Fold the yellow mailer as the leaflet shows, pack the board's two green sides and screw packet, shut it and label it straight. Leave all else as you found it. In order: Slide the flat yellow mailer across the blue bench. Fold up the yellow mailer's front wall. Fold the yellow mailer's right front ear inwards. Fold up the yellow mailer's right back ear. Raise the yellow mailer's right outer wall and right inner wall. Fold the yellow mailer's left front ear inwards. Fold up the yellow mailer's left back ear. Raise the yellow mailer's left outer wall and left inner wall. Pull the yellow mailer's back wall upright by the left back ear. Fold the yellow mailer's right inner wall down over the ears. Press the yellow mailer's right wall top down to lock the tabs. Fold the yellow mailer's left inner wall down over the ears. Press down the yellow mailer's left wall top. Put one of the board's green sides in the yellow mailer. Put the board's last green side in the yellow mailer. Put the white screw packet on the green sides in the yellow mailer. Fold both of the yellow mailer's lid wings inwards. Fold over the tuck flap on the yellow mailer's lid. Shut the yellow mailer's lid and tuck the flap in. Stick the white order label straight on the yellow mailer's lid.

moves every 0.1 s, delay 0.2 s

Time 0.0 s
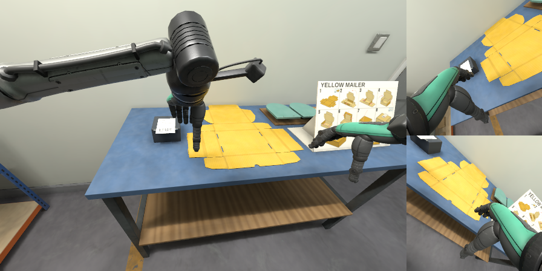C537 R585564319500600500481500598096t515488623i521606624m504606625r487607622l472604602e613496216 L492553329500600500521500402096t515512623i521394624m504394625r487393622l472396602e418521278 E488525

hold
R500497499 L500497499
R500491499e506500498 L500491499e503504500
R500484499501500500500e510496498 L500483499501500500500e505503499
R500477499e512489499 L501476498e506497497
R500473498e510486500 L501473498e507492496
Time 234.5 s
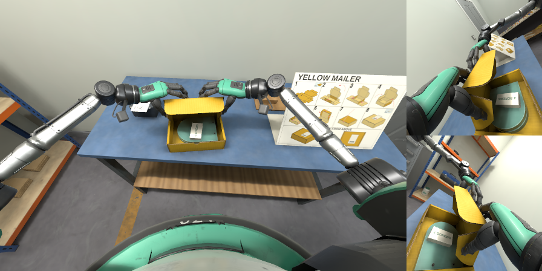C554 R507597356449585513417447518091t514493625i520600625m504599625r487600622l472599605e591580276 L471598353549585521422553468092t514507624i521401625m504400625r487400622l472401605e391569264 E495552

R501526477500488500500t501511502 L503525477499512500500e503506497
R501525481500490500500t501505501i501497501r500498500l500498501 L502524481499510500500
R500516489t502501500 L501516489500506500500t501497500
Rt501498499i500499500
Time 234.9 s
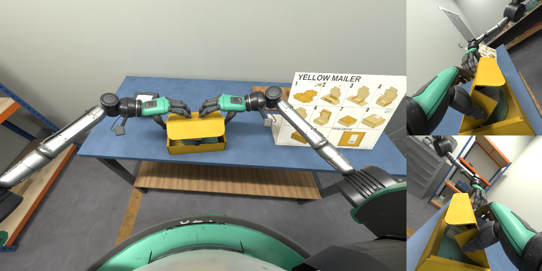C554 R507607345446584503416446503081t514501626i521597626m504597625r487595622l472596607e591582273 L473608343552585511417553483091t516506624i521400625m504400625r487400622l472401605e393572262 E495552

Rt501497499m500501500
hold
Ri499500500
Rt502500500i500501500
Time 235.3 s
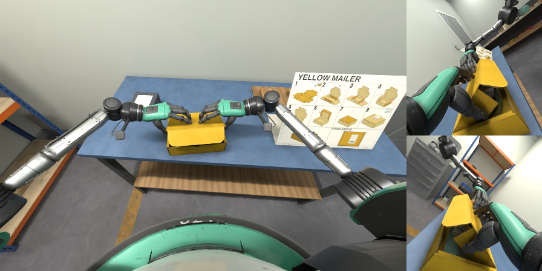C554 R507610343446584501416446500085t514497625i521598626m504597625r487593622l472594607e590583272 L473611341552585509416553486090t516505624i521400625m504400625r487400622l472401605e394574261 E495552

Lt500498501i500501500
R501500500500500499500t501500500 L497497498t500497501i500504500m500504500r500504500l500503502
R504501502500501498500 L487488495500499500500t499498500i500509500m500510500r500509500l500508503
R508502505500502498500 L480481491499496502500t499499500i500512500m500512500r500512500l500510504
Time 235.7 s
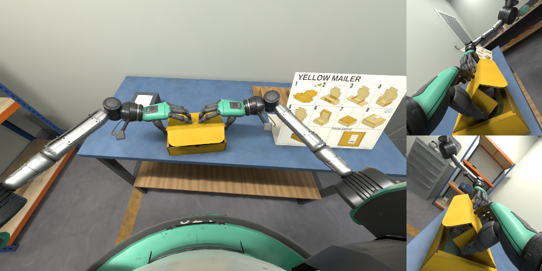C554 R507610343447585501415447500088t515495624i521599625m504597625r487593622l472594607e590583272 L473611341552585509416553486090t516506624i521400625m504400625r487400622l472401605e394574261 E495552

R510503507500503497500 L485480488498490505500t499498500i500501500m500501500r500505500l500504502
R511504507500504497500 L497485485496486508500t500482501i500506501m500502500r500504500l500503501
R510504507500504496500t500499500m500501500r500504500l500503499 L505489484496483509500t500499500i500501500r500501500l500502501
R510504508499504496500m500502500r500506500l500505498 L508490485496483509500t500497500m500505500r500504500l500503501
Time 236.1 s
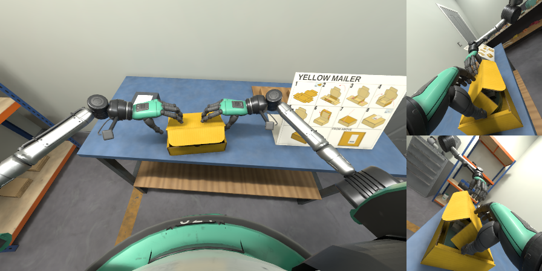C554 R510611346450586502414450503088t515495624i521600625m504597625r487593622l472594607e591583272 L467604337547587512416549477079t515503624i521409626m504409625r487411622l472409609e387569256 E495552

R507504509499504496500 L510491487496482508500t500501499i500502499m500505500
R504504508500504497500 L512492489496482507500t500498499i500503499r500502500
R501503508500504497500i500497501 L515493491497481505500t500497500i500503500
R500503508500504496500 L519495493498481504500t500496500i500501500
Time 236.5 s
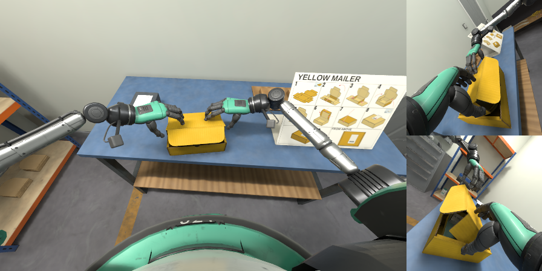C554 R514613349454589504412454509091t515494624i521601625m504599625r487599622l472599605e592581273 L470600332532593517419536454068t515497625i521413625m504413625r487414622l472412609e379560251 E495552

R499503508500504496500i500496501 L524497497499480502500t501487500i500506500m500504500
R499504508499504496500 L527498501500479501500t500500499i500499500m500501500l500499500
R499504508499504497500 L529499502501479500500t500500499i500499500
R499503508500504497500 L529499502501479500500t500504500m500498500
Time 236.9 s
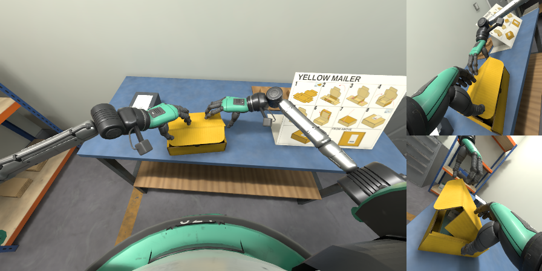C554 R514614352459591506410458514090t515494624i521600625m504599625r487599622l472599605e592581274 L478599329522595522433531433057t515489625i521417625m504416625r487414622l472412610e381562253 E495552

R499503508500504496500 L529499501501479500500l500499499
R499503507500504496500 L529501502501480500500
R499504507499504497500 L531506503501482500500
R499503510499505496500 L530512505500485500500l499498499e544524512
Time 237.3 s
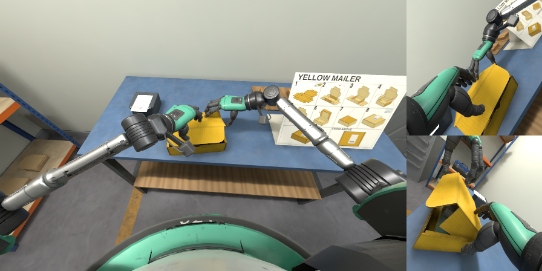C554 R514615356464593508409463519090t515494624i521599626m504599625r487599622l472599605e591580276 L489598330515595529456532416062t515492624i521415625m504415625r487414622l473412610e394577257 E495552

R498501517498506493500 L523519507500491500500l499498499e530515507
R496500524497507490500 L514522508l499498499e515507502
R495499530497508488500i501498500 L505515505e505503499
R494500531497508489500i500501500 L501506502t500499500
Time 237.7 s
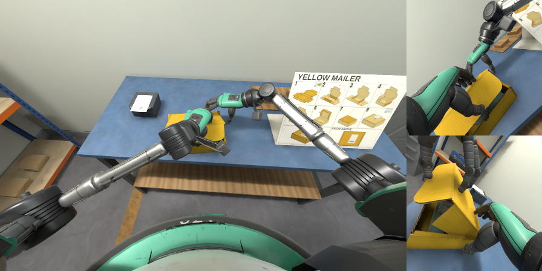C554 R513616361471595508408470527089t515494624i521598626m504599625r487599622l472599605e589579279 L500604333510594531471533410062t515492624i521415625m504415625r487414622l473414610e411587262 E495552

R495509528497506491500
R497519521498504494500i500502500 L500501500
R499525510
R500523502 Lt499498500
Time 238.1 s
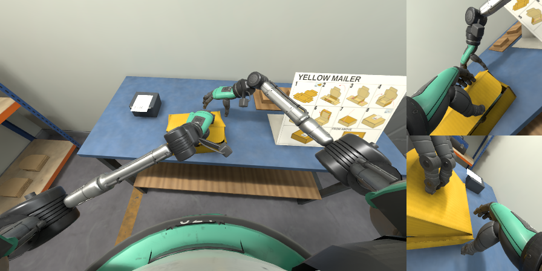C554 R512619373486599505408485537090t515494624i521599626m504599625r487599622l472599605e581575289 L501606334511594531471533410063t515493624i521414625m504415625r487414622l473415610e413588262 E495552

R500514498
Li500501501
hold
Lt500498500
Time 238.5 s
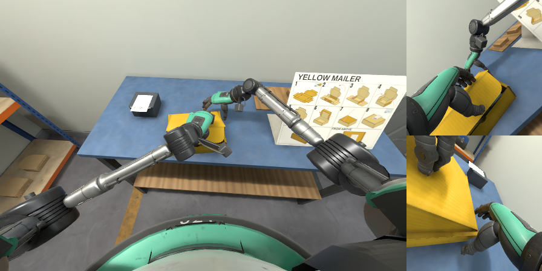C554 R512626374487599505408486538090t515494624i521599626m504599625r487599622l472599605e577576290 L501606333511594531471533410063t515493624i521414625m504415625r487414622l473415610e412588261 E495552

R500500499 L499502502501500500500i500502500
R501500495 L498506506504500499500t500498500
R501500492 L497510511506500498500
R501500494 L497512514505500499500
L497512514503500499500t499497500
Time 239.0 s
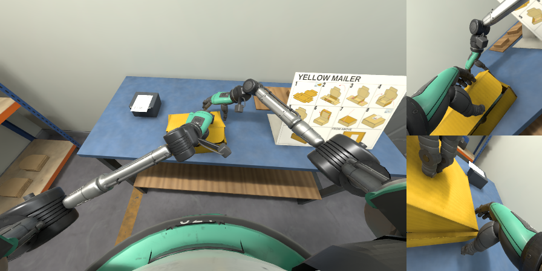C554 R512627373487599505408486538090t515494624i521599626m504599625r487599622l472599605e578577289 L500607334511594534471535411062t515492624i521415626m504415625r487414622l473415610e412588261 E495552

L498512507503500499500
L499513498
Ri500499500 L501514493499500501500i500499500
L501512494496500501500t498498500
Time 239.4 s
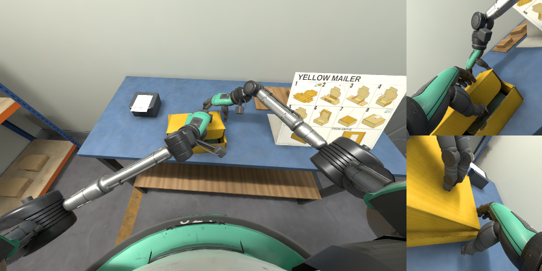C554 R512627372487599505409486538090t515494624i521600626m504599625r487599622l472599605e579577288 L499612339513591539472541413062t516492624i521416626m504415625r487414622l473415610e411589259 E495552

L501508496497500501500
Li501502500
Ri501500500 Lt498498500i501503500
Lt498499500m501502500
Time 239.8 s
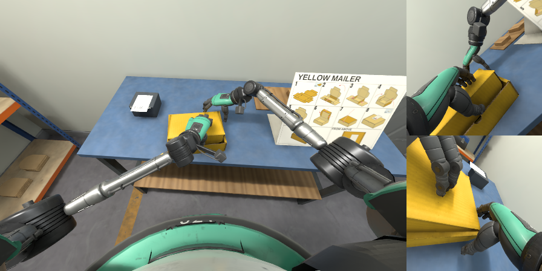C554 R512627372487599505409486538090t515494624i520599625m504599625r487599622l472599605e579577288 L500616337512592537472539412063t515491624i521413626m504413625r487414622l473415610e412590257 E495552

L499502499497500501500i500504500m501503500
Ri501500500 L495500496491500503500i500505500
L491497492485501505500t498500500
Ri501499500 L489495490482501506500m500504500
L491497488483501506500e500491516
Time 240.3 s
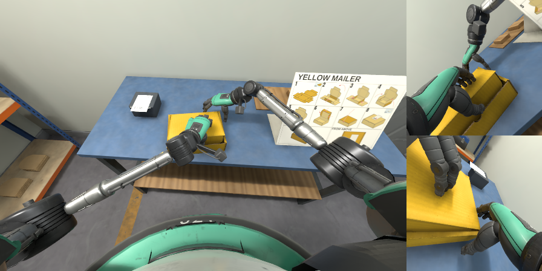C554 R512627372487599505409486538090t515494624i521599625m504599625r487599622l472599605e579577288 L499616336511593534472536411063t515491624i521413625m504413625r487414622l473415610e412590258 E495552

L496500487487501505500t501501500
L500503487490501504500
L502505488493500503500
R500494500e503495503 L502507491495500502500m499502500
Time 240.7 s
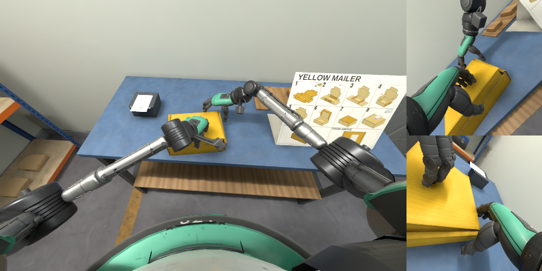C554 R512627372487599505409486538090t515494624i521599625m504599625r487599622l472599605e579577288 L495615331504599512469513406060t513491624i521416625m504415625r487414622l473415610e411586264 E495552

R499480504i501501500 L501510493496500501500m499501500
R499466507 L501510495i500500499
R500460509i500501500 L500510495498500500500t501500500i500498500
R500465508i499500500 L500509496498500500500
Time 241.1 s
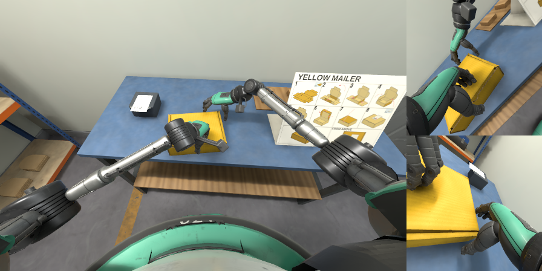C554 R512624372487599505408486538090t515494624i522599625m504599625r487599622l472599605e580575289 L496618327501600503469503405060t514491624i521417625m504416625r487414622l473415610e413587264 E495552

R500480504 Lm501501500
R500493501 L500504498
hold
Lm501501501
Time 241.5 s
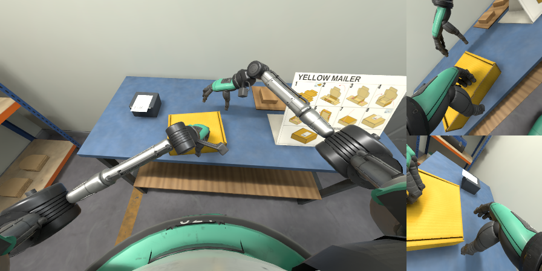C554 R512611375487599506409486538090t515494624i521600625m504599625r487599622l472599605e580571293 L496620326501600501469501405061t515491624i521415625m503415625r487414622l473415610e413588263 E495552

R500496500t500504500i500496500m500496500r500496500l500498501 L500499499t500496500i500504500m501504501r500504500l500499499
R500482500t500505500i500495500m500495500r500495500l500497501 L500485499t500490500i500510500m501509501r500509500l500504499
R502467499t500505500i500495500r500495500 L498470500500499500500t500488500i500512500m500512500r500512500l499506499
R508458495500500499500t499505500i500495500m500495500r500495500l500498501 L489461504506498500500t500499500i500501500m500501500r500506500l499506499
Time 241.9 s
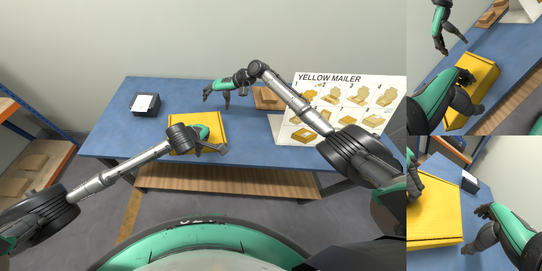C554 R512610375487599505409486538090t515494624i521599625m504599625r487599622l472599605e581571293 L496620325501600502469502405062t515491624i521415625m503415625r487414622l473414610e413588263 E495552

R516456489499501499500t499505500i500495500m500495500r500495500l500497502 L480466506510497499500t500490498i500505499m500503499r500506500l499507499
R526461483499502498500t500505500i500495500m500495500r500495500l500492503 L471478509514495498500t500499500i500504500m500504500r500503500l500500499
R533466479499503498500t500505500i500495500m500495500r500495500l500498501 L467489510516494498500t500497500i500505500m500505500r500503500l500504500e469492479
R537470476498503498500t500505500i500495500m500495500r500495500l500497501 L466494510518493498500i500500501m500501500l500502500e468491475
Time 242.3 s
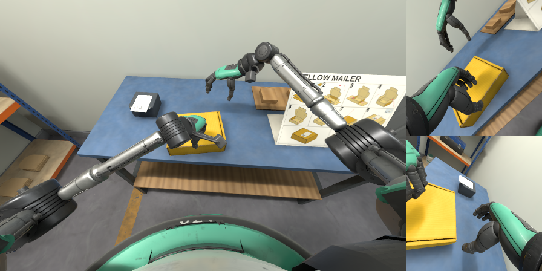C554 R515594373488599505409487538075t515502624i521592625m504592625r487592621l472596607e585566293 L492607326501600508471508405045t515483624i521423625m504422625r487425622l472422610e410585264 E495552

R538470476498502498500t500505500i500495500m500495500r500495500l500494501 L467495510518494498500t501487498i500506499m500502499
R538470476498502497500t500504500i500495500m500495500r500495500 L467496510518494498500t500498500i500501500m500502500
R538470476498502497500t500504500i500495500m500495500r500495500l500494500e529480481 L466496511517494498500t500493499i500505499m500503500
R538471476498503497500t500504500i500495500m500495500r500495500l500496500 L466496511517493498500t499505501i500498500m500501500
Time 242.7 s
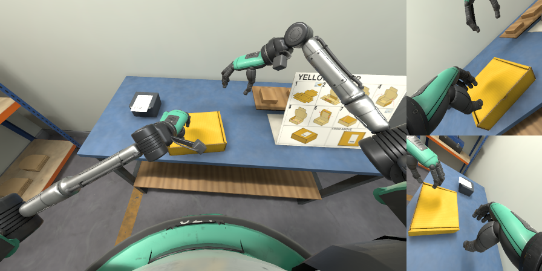C554 R528583365490599505410489542065t515507624i521586625m504587625r487587621l472591608e598562287 L480603331502596529479529406038t515480624i521427626m504427625r487428622l473425609e397582254 E495552

R538470476498503498500t500504500i500495500m500495500r500495500l500496500 L466496510518493498500
R538470476498502498500t500504500i500495500m500495500r500495500l500495500 L466497510518494498500
R539470477498502498500t500504500i500495500m500495500r500495500 L466497511518494498500e488491480
R538471477497502497500t500504500i500495500m500495500r500495500l500496500 L466497512518493498500
